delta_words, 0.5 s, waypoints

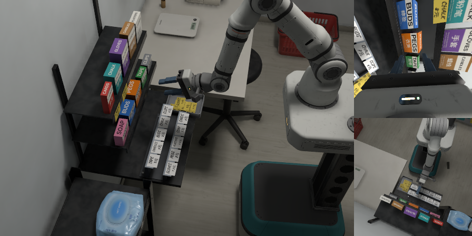R -48 1191 1170, -92 35 18, -34 -94 6, 48. Camera 1446, 0 76 65, 100 0 0

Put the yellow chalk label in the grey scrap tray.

R left 60 up 54 near 70 tipaway 4 tipleft 21
